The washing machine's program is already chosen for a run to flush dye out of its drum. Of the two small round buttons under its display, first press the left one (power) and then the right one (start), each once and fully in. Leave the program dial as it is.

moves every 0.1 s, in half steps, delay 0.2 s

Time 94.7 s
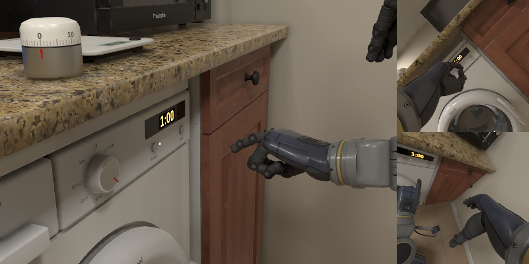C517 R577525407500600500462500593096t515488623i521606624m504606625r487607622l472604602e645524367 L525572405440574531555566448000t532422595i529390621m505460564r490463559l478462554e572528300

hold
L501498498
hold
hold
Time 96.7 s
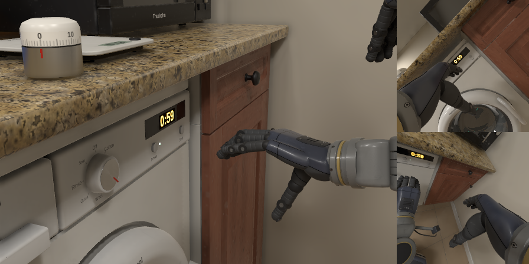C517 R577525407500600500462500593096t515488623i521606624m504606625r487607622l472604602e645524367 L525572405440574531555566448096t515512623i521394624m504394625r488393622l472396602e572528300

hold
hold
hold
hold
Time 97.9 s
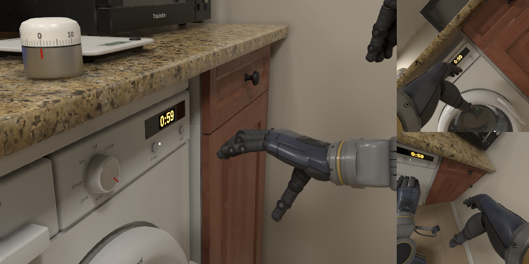C517 R577525407500600500462500593096t515488623i521606624m504606625r487607622l472604602e645524367 L525572405440574531555566448096t515512623i521394624m504394625r488393622l472396602e572528300

hold
hold
hold
hold
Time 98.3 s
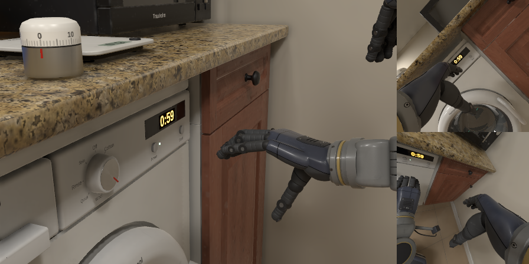C517 R577525407500600500462500593096t515488623i521606624m504606625r487607622l472604602e645524367 L525572405440574531555566448096t515512623i521394624m504394625r488393622l472396602e572528300

hold
hold
hold
hold
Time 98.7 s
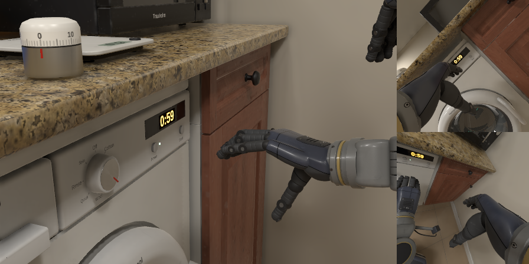C517 R577525407500600500462500593096t515488623i521606624m504606625r487607622l472604602e645524367 L525572405440574531555566448096t515512623i521394624m504394625r488393622l472396602e572528300

hold
hold
hold
hold
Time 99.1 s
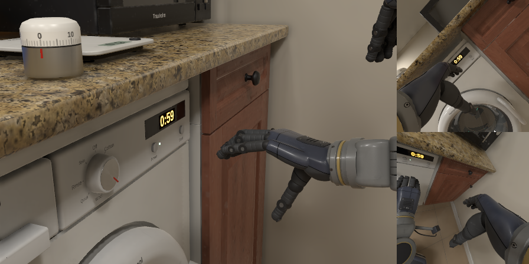C517 R577525407500600500462500593096t515488623i521606624m504606625r487607622l472604602e645524367 L525572405440574531555566448096t515512623i521394624m504394625r488393622l472396602e572528300

hold
hold
hold
hold
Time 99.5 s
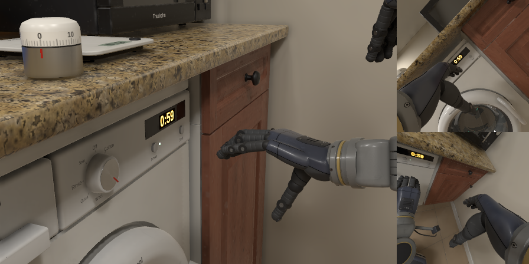C517 R577525407500600500462500593096t515488623i521606624m504606625r487607622l472604602e645524367 L525572405440574531555566448096t515512623i521394624m504394625r488393622l472396602e572528300

done
